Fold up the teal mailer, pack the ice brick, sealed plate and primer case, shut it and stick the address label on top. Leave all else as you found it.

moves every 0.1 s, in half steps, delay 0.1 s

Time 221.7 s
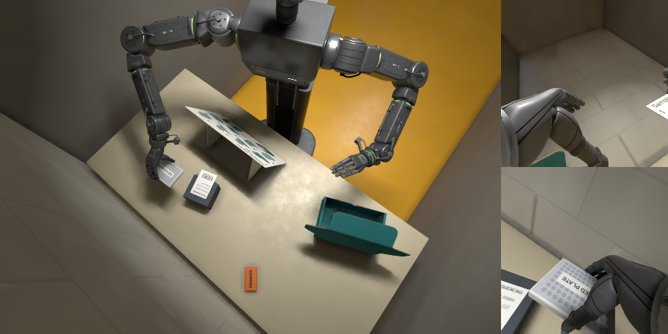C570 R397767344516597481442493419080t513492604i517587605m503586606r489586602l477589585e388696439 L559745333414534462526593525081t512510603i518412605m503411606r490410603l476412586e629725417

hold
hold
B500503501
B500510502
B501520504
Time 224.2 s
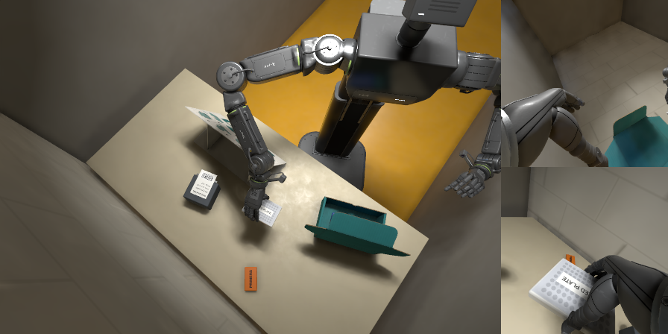C570 R494767304518597483453493412080t512492604i517587605m503586606r489586603l477588585e472696397 L655745315420534451522593528081t512510603i518412605m503411606r490410603l476412586e714725407

hold
hold
hold
hold
Rt501543500r500490502l500501500
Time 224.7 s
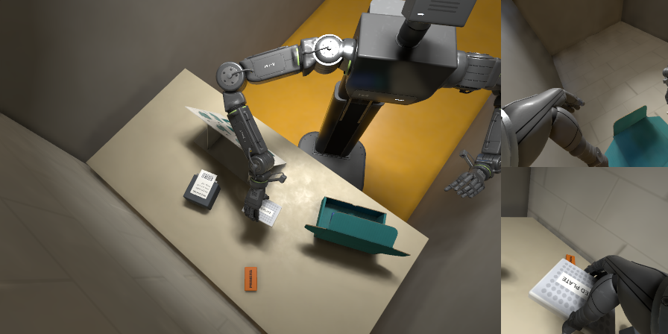C570 R494767304518597483453493412080t511491604i517586605m503586606r489586603l477588585e471696397 L655745315420534451522593528081t512510603i518412605m503411606r490410603l476412586e714725407

hold
hold
hold
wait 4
Rt502542500r501491501l500499501
hold
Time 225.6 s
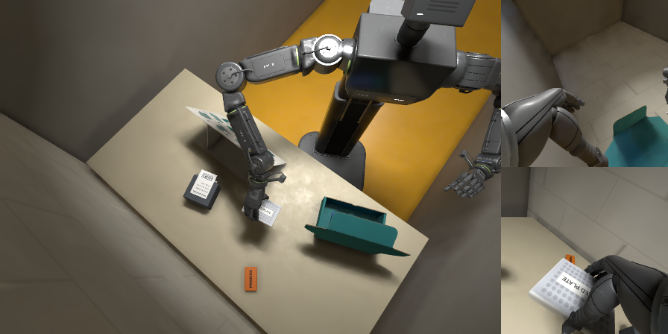C570 R493767304518597483453493412080t511492604i517586605m503586606r489586603l477589585e471696397 L655745315420534451522593528081t512510603i518412605m503411606r490410603l476412586e714725407

hold
Ri499474503l500498501
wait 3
Rm500484500l500501499
hold
hold
Rt499542500r501491501l500502499
hold
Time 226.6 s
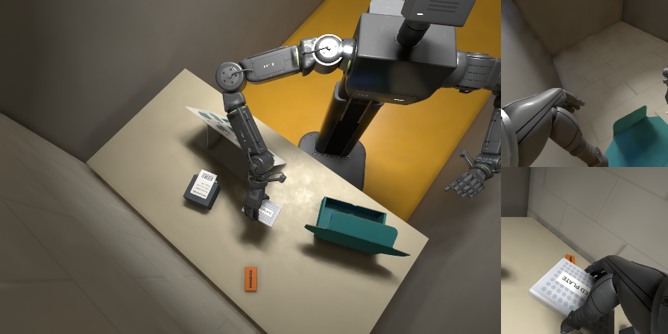C570 R493767304518597483453493412080t513492604i517587605m503586606r489585603l477588585e471696397 L655745315420534451522593528081t512510603i518412605m503411606r490410603l476412586e714725407

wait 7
Rt498542500i500473503m501484501r501490501
hold
hold
hold
hold
R546498513499488506500
R591498526500476512500
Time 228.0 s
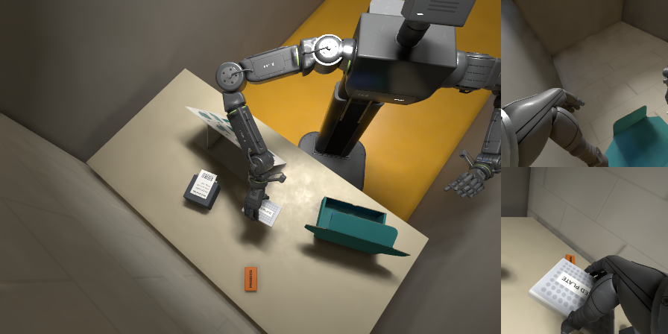C570 R493767304518597483453493412080t513492604i517586605m503586606r489585603l477589585e471696397 L655745315420534451522593528081t512510603i518412605m503411606r490410603l476412586e714725407

R626498538499466515500
R636498538499464515500
R637502533498464513500
R638508527498466511500e516524448
R636518515495472507500
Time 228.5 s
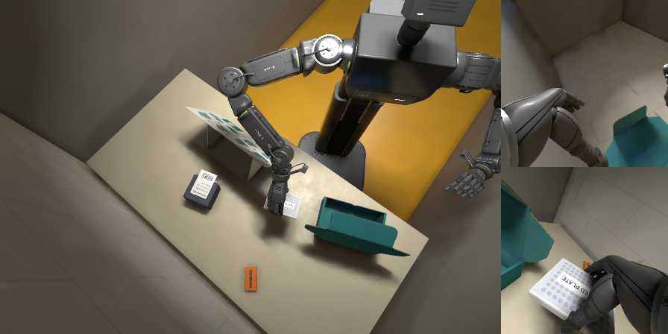C570 R516767310512598485473489404080t513492604i517586605m503586606r489585603l477589585e473699394 L655745315420534451522593528081t512510603i518412605m503411606r490410603l476412586e714725407

R635524503495480503500
R635530493495488497500
R634530487497494495500e559562410
R634534485498500490500e570564412
R632534485498506490500e580564414
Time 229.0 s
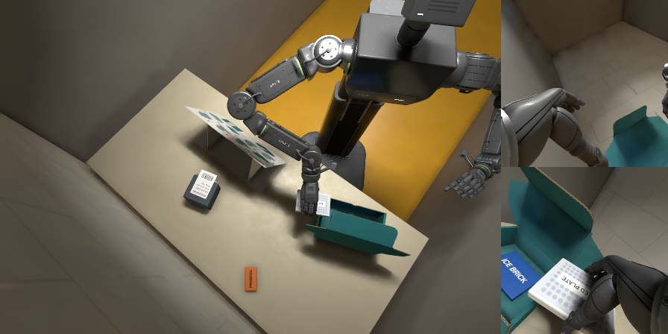C570 R545773310512598484487486402080t513492604i517586605m503586606r489585603l477589585e481709378 L655745315420534451522593528081t512510603i518412605m503411606r490410603l476412586e714725407

R631534483503514487500
R631532481507520486500
R623532465509520486500
R607532445508518488500e610546437
R577546429505512493500e595530448
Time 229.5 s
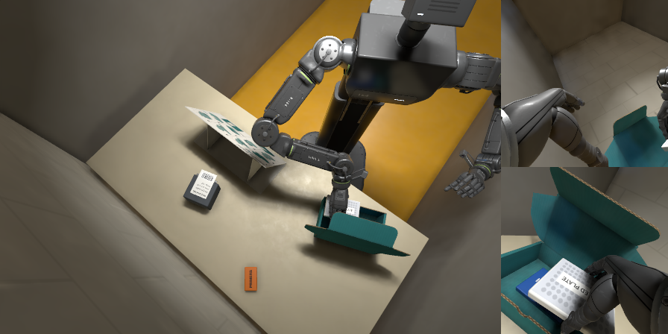C570 R573780305519597486477490403080t513492604i517586605m503586606r489585603l477589585e500724361 L655745315420534451522593528081t512510603i518412605m503411606r490410603l476412586e714725407

R546558425
R519548445
hold
hold
hold
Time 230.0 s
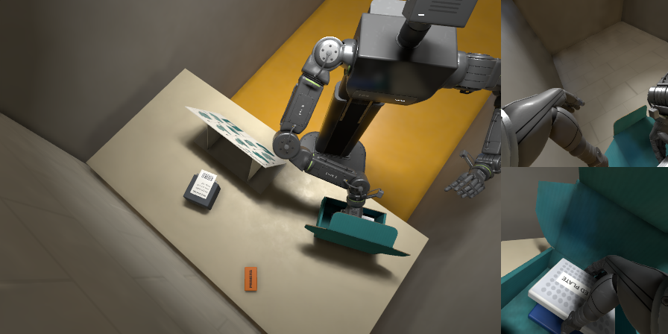C570 R584790293521597487471494404080t513492604i517586605m503586606r489585603l477589585e515729353 L655746315420534451522593529081t512510603i518412605m503411606r490410603l476412586e714725407

R496498501
hold
hold
hold
hold
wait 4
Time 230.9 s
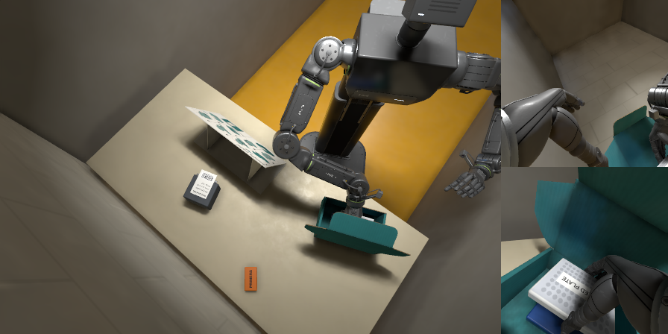C570 R584790292521597487472493404080t513492604i517586605m503586606r489585603l477589585e515729353 L655746315420534451522593528081t512510603i518412605m503411606r490410603l476412586e714725407

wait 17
Rt498543500i500472503m501484500r500489502
hold
hold
hold
hold
hold
hold
hold
hold
hold
hold
Rt500543501r501490501
hold
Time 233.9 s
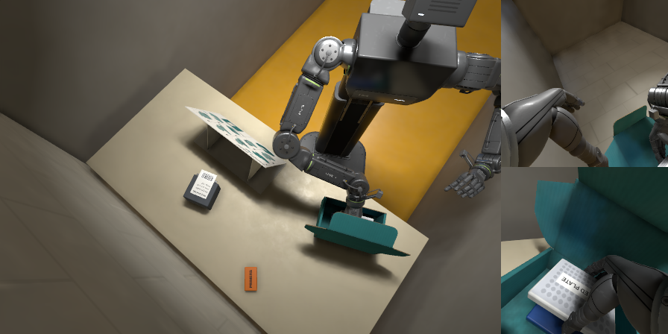C570 R584790292521597487472493404080t511491604i518586605m504585606r489585603l477589585e515729353 L655746315420534451522593528081t512510603i518412605m503411606r490410603l476412586e714725407

hold
hold
Rt501544501i499474502m500486500
hold
hold
hold
